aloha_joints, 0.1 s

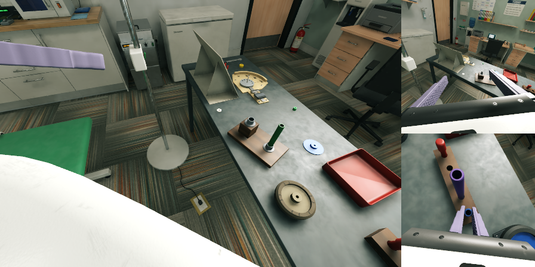R joints 88 126 -113 98 -72 49 -51, 218 -623 64, 39 9 -92, 23 -97 0, 21. L joints 8 47 73 142 -76 107 27, 319 356 432, 85 -36 -39, -26 -92 28, 128. Torso joints 383. Base. Camera 140 31 567, 59 26 -77, 40 -92 0
[0.147, 0.828, 1.273, 2.473, -1.327, 1.860, 0.470, 1.00, 1.538, 2.193, -1.965, 1.712, -1.264, 0.863, -0.896, 0.16, 0.383, 0.000, 0.000, 0.000]

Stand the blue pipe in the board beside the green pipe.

[0.147, 0.828, 1.273, 2.473, -1.327, 1.860, 0.470, 1.00, 1.538, 2.193, -1.965, 1.712, -1.264, 0.863, -0.896, 0.00, 0.383, 0.000, 0.000, 0.000]
